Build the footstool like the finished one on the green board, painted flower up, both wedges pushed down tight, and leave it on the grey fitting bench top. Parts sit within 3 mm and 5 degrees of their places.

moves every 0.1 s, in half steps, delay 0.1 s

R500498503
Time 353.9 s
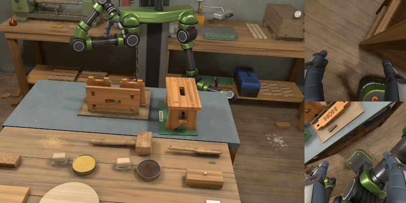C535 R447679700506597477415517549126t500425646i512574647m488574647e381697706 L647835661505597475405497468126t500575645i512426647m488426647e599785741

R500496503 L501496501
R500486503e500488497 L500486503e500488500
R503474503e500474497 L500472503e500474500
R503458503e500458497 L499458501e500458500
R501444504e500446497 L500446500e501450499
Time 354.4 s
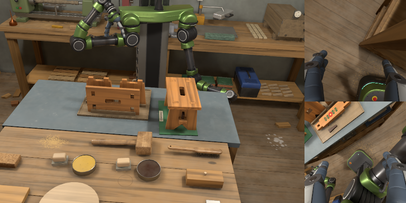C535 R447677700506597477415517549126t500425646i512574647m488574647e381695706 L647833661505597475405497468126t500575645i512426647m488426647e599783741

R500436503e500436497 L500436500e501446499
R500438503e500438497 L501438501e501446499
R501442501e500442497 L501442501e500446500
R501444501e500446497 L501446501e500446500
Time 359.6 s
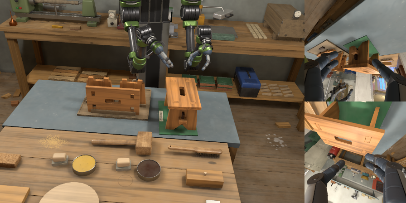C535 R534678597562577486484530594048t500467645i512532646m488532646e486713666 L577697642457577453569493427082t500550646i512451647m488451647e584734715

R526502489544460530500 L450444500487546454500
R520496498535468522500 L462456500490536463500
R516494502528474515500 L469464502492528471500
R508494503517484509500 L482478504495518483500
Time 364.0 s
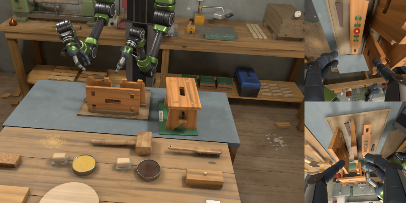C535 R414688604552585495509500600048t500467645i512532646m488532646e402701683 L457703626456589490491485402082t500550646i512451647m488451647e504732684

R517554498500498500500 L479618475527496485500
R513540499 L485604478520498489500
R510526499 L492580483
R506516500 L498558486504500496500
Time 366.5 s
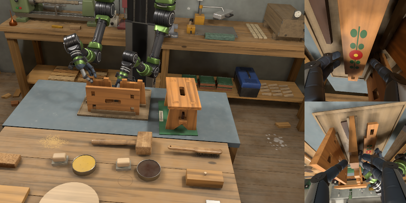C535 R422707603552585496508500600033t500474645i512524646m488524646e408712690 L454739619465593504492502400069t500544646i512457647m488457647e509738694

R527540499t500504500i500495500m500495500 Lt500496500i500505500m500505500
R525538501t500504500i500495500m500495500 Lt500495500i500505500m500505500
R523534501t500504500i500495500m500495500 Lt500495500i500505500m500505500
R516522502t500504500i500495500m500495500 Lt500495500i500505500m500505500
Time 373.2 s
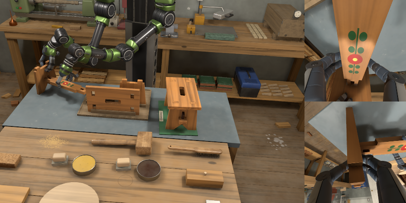C535 R341715643480585451590496456011t500485644i512513646m488513646e398730714 L373728622472594519453504412053t500535644i512464646m488464646e464698678

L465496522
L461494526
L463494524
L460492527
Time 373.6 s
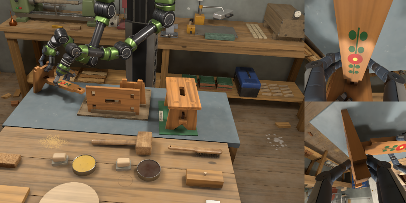C535 R340715644479585452590497456012t500483644i512511646m488512646e397730715 L368728625473594519452504412053t500535644i512464646m488464646e460693679

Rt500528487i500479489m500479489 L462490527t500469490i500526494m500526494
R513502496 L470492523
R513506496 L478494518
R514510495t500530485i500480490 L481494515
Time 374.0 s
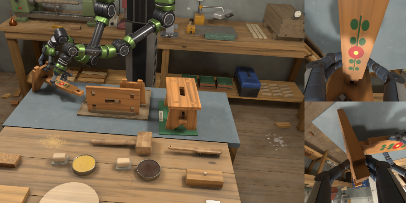C535 R340715644478585452590498456012t500482644i512510646m488512646e397730715 L363729627473594519453504412053t500535644i512464646m488464646e458690680

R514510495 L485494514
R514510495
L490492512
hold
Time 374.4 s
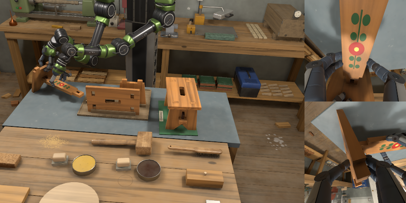C535 R340716644478585452590498456012t500482644i512510646m488512646e398731715 L362730627473594519453504412053t500535644i512464646m488464646e457690680

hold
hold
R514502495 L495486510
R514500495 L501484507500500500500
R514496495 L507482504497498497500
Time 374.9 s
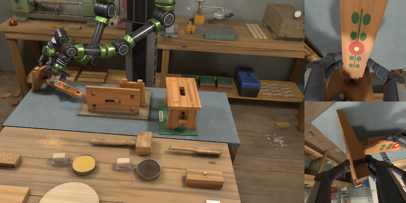C535 R340716644478585452590498456012t500482644i512510646m488512646e398731715 L362730627473594519453504412053t500535644i512464647m488464646e457690680

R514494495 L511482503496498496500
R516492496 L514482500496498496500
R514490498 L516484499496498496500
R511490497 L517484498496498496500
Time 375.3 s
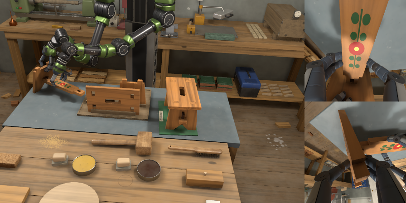C535 R341716644479585452590497456012t500482644i512510646m488512646e398730715 L364728627475595517454504412053t500535644i512464647m488464646e457690681

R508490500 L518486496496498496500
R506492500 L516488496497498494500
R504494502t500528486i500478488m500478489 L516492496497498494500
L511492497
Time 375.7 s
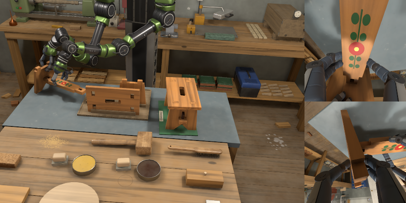C535 R342715643480585451590496457012t500483644i512511646m488512646e398730714 L366726626478596515455503411053t500535644i512464647m488464646e457690681

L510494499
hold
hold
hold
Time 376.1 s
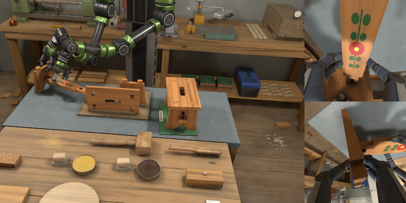C535 R342715643480585451590496457012t500483644i512511646m488512646e398730714 L367726625479597514455503411053t500535644i512464647m488464646e457690681

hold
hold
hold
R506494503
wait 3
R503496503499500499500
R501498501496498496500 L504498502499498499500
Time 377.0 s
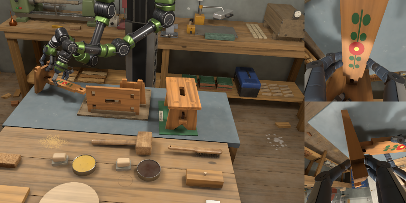C535 R343714643480585451590496456012t500483644i512511646m488512646e398730714 L367726625479597514455503411053t500535644i512464647m488464646e457690681

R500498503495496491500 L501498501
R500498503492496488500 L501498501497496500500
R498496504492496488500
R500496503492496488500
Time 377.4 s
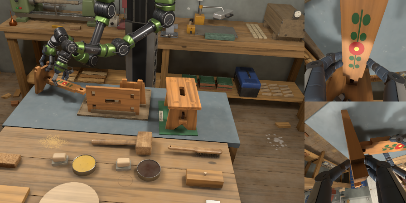C535 R342715643485584448590490458012t500483644i512511646m488512646e396730715 L367726625480597513456503410053t500535644i512464647m488464646e457690681

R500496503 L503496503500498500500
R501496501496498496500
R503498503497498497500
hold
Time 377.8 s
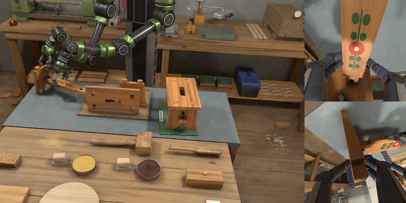C535 R342715643490583445590485460012t500483644i512511646m488512646e395730716 L367726625479597513456503410053t500535644i512464647m488464646e457690681

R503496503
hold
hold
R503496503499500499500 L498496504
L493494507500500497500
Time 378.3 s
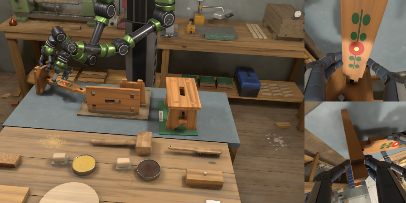C535 R342715643490583445591484461012t500483644i512511646m488512646e395730716 L367726625480597513456503410053t500535644i512464647m488464646e457690681

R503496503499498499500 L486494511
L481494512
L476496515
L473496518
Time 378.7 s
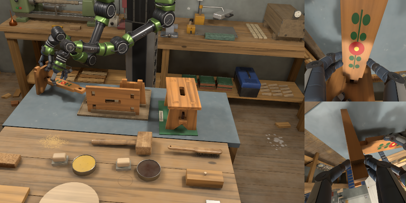C535 R342715643491582444591483461012t500483644i512511646m488512646e394730716 L365726626481597513456504410053t500535644i512464647m488464646e455686681

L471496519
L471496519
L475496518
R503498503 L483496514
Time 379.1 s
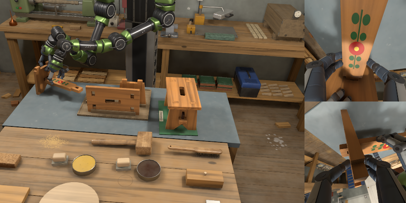C535 R342715643492582444591483461012t500483644i512511646m488512646e394730716 L359726629481597513456504410053t500535644i512464647m488464646e451678682

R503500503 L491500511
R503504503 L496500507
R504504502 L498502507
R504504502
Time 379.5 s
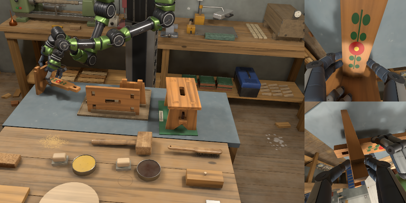C535 R342716643491582444591483461012t500483644i512511646m488512646e395730716 L356727630481597513456504410053t500535644i512464647m488464646e450674683

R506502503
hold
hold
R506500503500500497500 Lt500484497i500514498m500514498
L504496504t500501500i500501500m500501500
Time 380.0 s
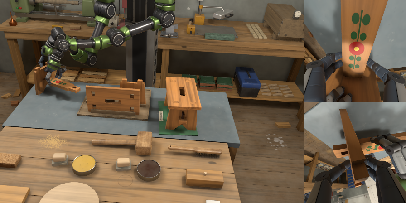C535 R341716643491582444591484461012t500483644i512511646m488512646e395730717 L356727631481597513456504410053t500535644i512464647m488464646e450673683

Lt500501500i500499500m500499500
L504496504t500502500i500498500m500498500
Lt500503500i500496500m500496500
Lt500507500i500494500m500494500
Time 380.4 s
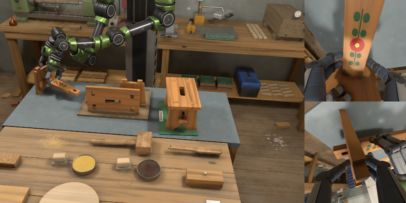C535 R342716643492582444591483461012t500483644i512511646m488513646e395730717 L356727631481597513456503410058t500537645i512462647m488462647e449673683

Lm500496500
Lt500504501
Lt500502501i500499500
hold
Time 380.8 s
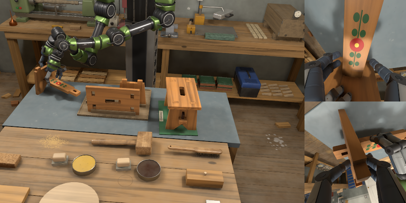C535 R342716643492582444591483461012t500483644i512512646m488513646e395730717 L356727631481597513456503410069t500543645i512457647m488458647e449673683

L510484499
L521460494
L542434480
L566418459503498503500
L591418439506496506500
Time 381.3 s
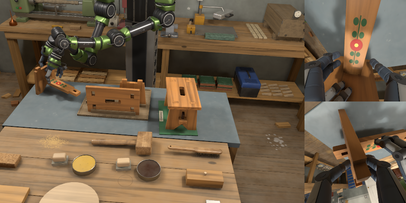C535 R342716643492582444591483461012t500483644i512512646m488513646e395730717 L358722629481597513456503410069t500544646i512457647m488458647e451676682

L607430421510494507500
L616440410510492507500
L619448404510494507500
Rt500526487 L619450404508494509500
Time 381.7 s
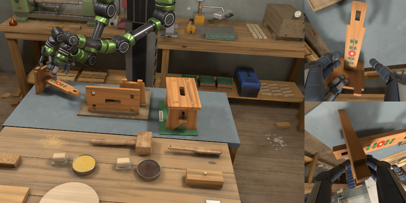C535 R342716643492582444591483461012t500483644i512512646m488513646e395730717 L376709615476596516460506409069t500544646i512457647m488458647e461685672

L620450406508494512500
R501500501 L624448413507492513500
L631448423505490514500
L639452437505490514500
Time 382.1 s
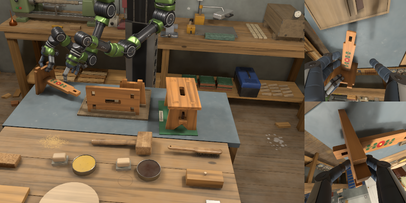C535 R342716643492582444591483461012t500483644i512512646m488513646e395730717 L393701601470593519462507408069t500544646i512457647m488458647e469686664

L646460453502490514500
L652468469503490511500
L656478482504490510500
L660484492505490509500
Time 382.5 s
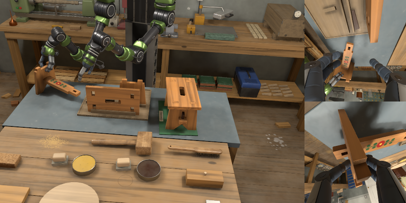C535 R342716643492582444591483461012t500483644i512512646m488513646e394730717 L419694592460590519468506405069t500544646i512457647m488458647e486695657

L661490502504488507500
L661496510504488507500
Ri500477487m500476488 L659500520504486507500
L659504526503486509500
